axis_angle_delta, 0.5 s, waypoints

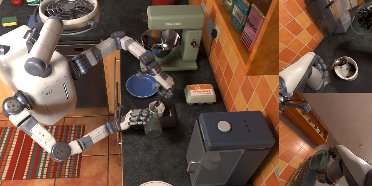R 496 196 150, 88 47 5, 0 -11 99, 66, tips 17 6 124, 21 88 125, 4 88 125, -13 88 122, -28 83 109. L 429 393 83, 10 -4 -99, -98 -19 -9, 0, tips 18 -36 106, 19 -56 108, 5 -35 98, -10 -35 92, -21 -40 52. Camera 921 -368 1112, -44 50 -75, 75 66 1

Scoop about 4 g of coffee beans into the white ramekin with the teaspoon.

right position: 0.0 0.0 0.1; rotation: -0.32 -0.95 -0.01 0.1; gripper: 5.2; thumb: 0.0 3.3 -0.5; index: 0.0 -1.7 -0.1; middle: 0.0 -0.8 -0.1; ring: 0.1 -0.4 0.0
left position: 0.2 0.9 -0.4; rotation: 0.97 0.13 -0.22 15.6; thumb: 0.0 -0.6 -0.3; index: 0.1 0.5 -0.3; middle: 0.0 0.0 0.1; ring: 0.0 0.0 -0.1; little: 0.1 0.0 0.1
